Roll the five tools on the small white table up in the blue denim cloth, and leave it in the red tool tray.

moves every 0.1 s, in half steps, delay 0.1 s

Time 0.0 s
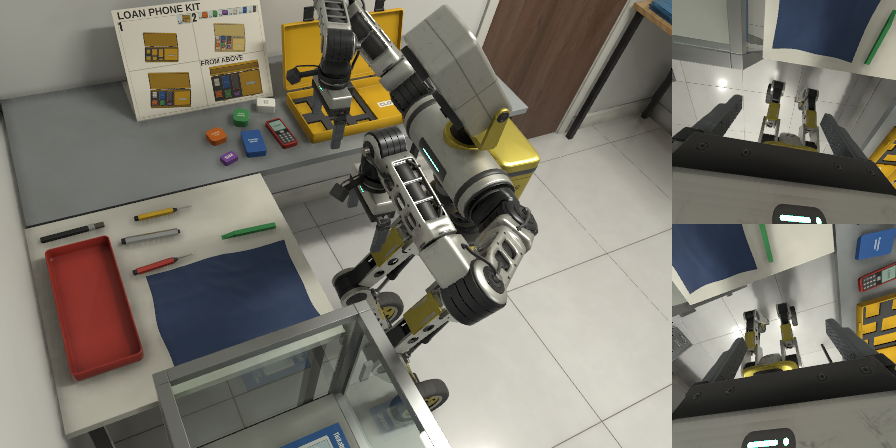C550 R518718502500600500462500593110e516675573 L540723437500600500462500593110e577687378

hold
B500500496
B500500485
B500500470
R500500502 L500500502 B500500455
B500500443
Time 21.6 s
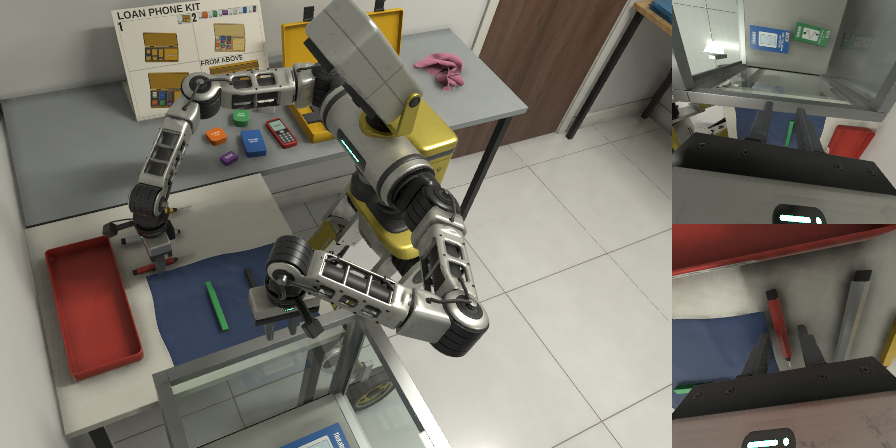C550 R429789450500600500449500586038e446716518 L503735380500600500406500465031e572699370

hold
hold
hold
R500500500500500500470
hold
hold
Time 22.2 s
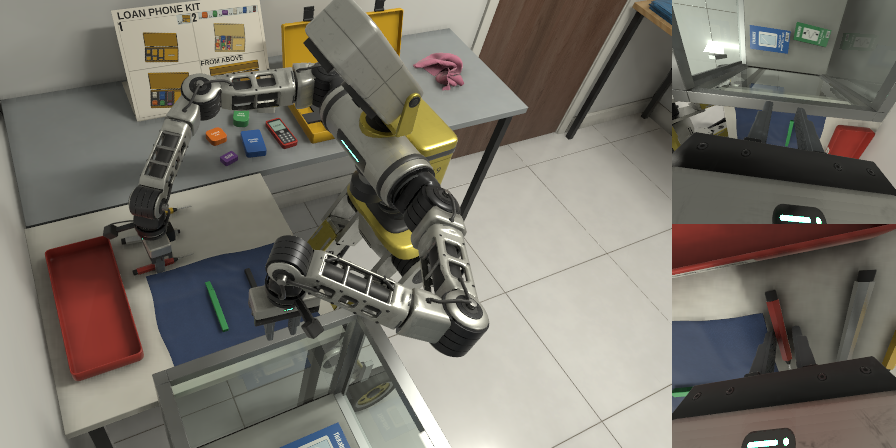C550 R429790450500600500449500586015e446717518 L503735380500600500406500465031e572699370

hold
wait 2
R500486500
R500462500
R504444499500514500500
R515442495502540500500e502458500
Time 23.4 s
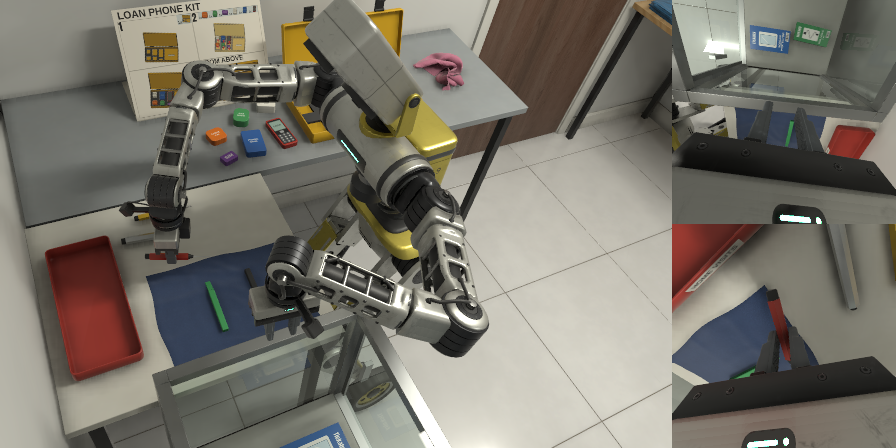C550 R441777446500600500495500600015e447708516 L503735380500600500406500465031e572699370

R583500476498562500500
R583500474498564498500
R583500474500564498500
R583500474500564500500
R581500474500564500500
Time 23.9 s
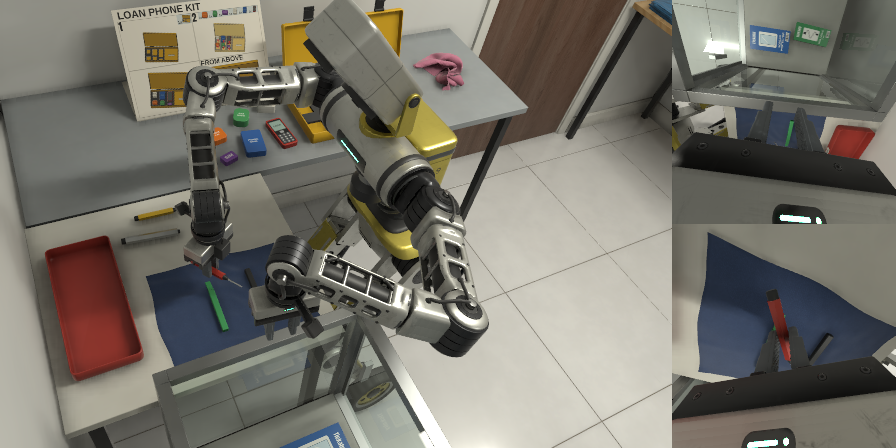C550 R464777439500600500552500586015e450705508 L503735380500600500406500465031e572699370

R570512478500564500500
R550532484500564500500e519506465
R530546492500548500500e513512476
R511546496498524500500
R502538498
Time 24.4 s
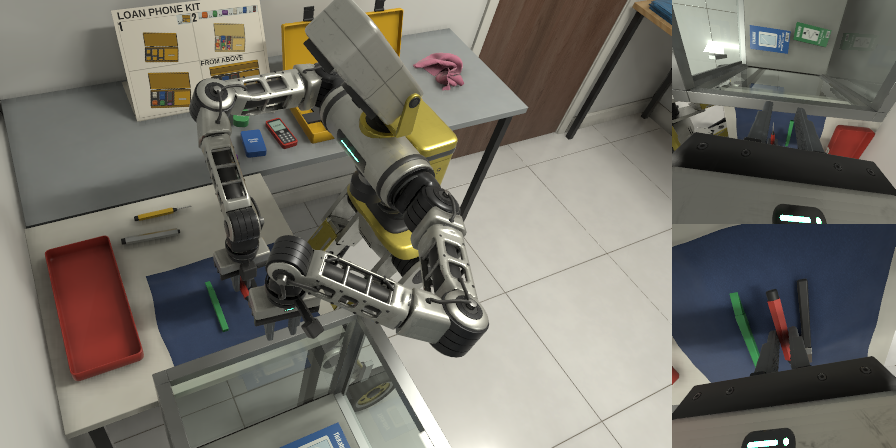C550 R480783434500600501589500546015e456706498 L503735380500600500406500465031e572699370

R500528500500500500500
R500518500
R500508500
hold
hold
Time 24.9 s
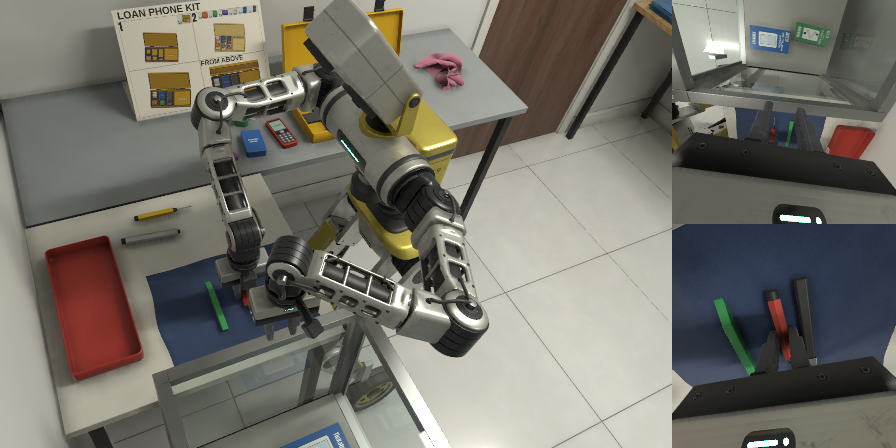C550 R480789434500600500590500543015e456709497 L503735380500600500406500465031e572699370

hold
R500500500500500500510
R500500500500500500506
hold
hold
hold
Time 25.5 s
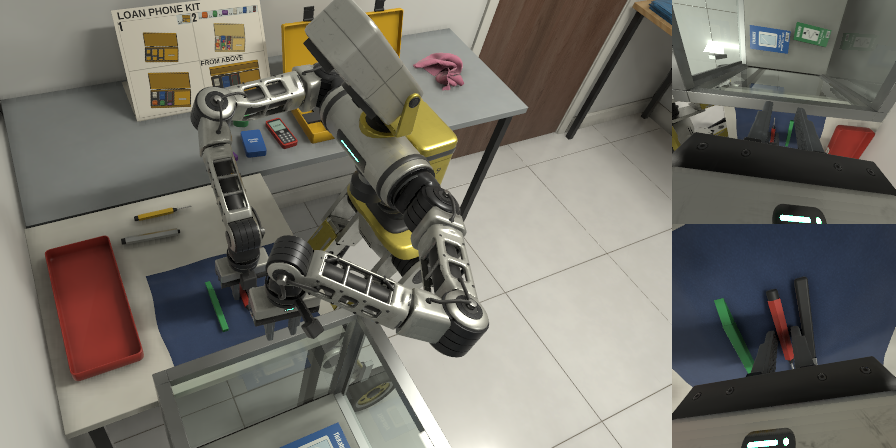C550 R480789434500600500590500543021e456709497 L503735380500600500406500465031e572699370

hold
R500496500
R500474500
R495448503500496500500
R476440516500472500500
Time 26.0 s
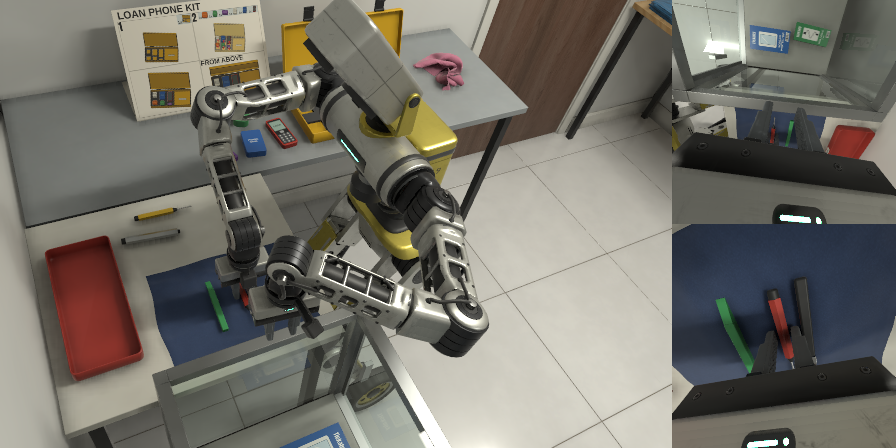C550 R480787434500600500590500543021e456708497 L503735380500600500406500465031e572699370

R451448529500448500500
R426470544500436500500
R409490553500434500500
R402500559500434500500
R400500559502434500500
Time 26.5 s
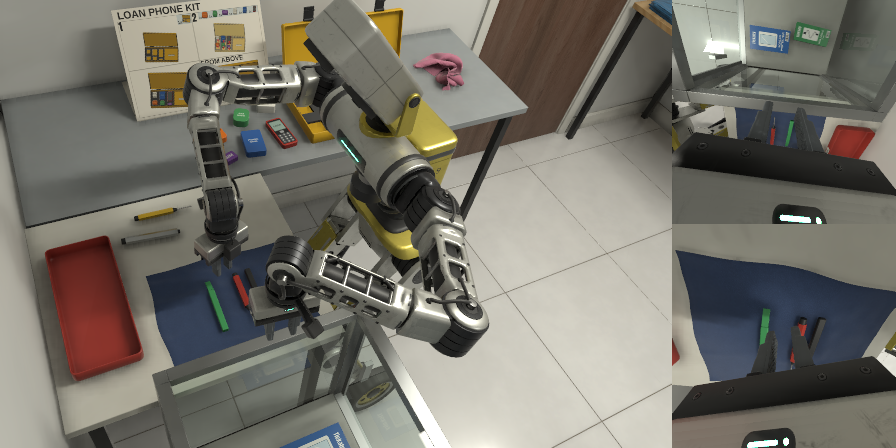C550 R465776443500600499563501578021e449704511 L503735380500600500406500465031e572699370

R402500559502434500500
R402498559502434500500
R400498559500432500500
R400498559500432500500
R402500559500434500500e495504542
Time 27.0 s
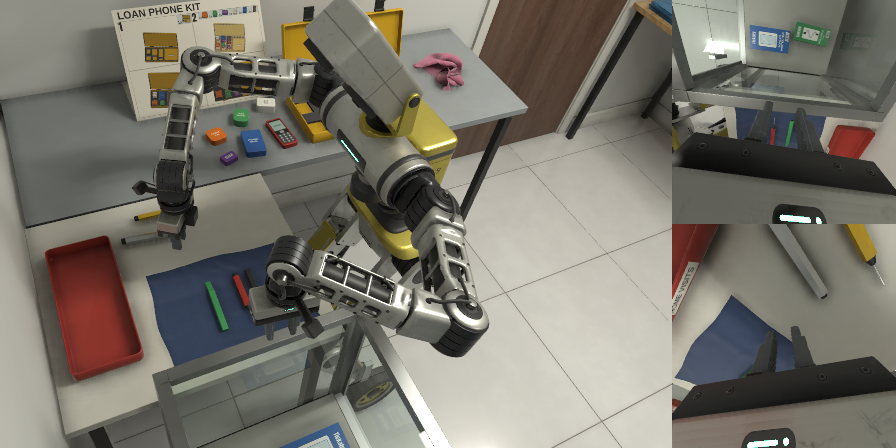C550 R441776457500600500512500599021e444706529 L503735380500600500406500465031e572699370

R409500555500438500500
R442498535500460502500
R481500512
R498500500502498500500
L500500500
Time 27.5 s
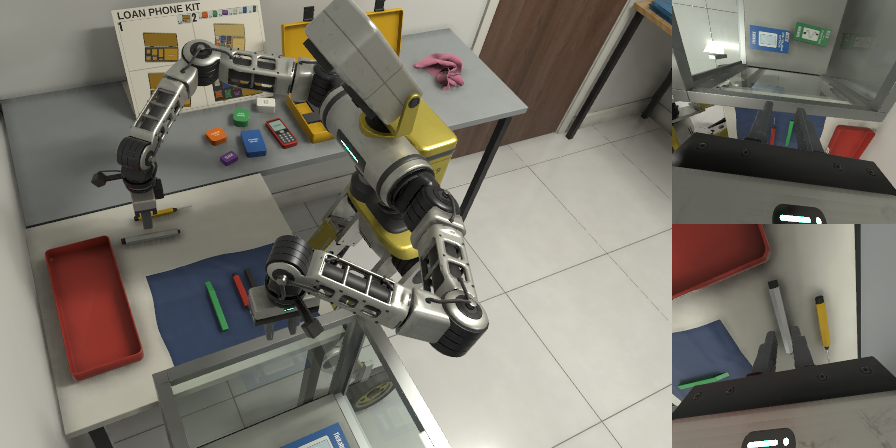C550 R420776470500600499464501593021e443708537 L503735381500600500406500465031e572699370

hold
R502504500500500500519
R500526500
R500550502
R500554500
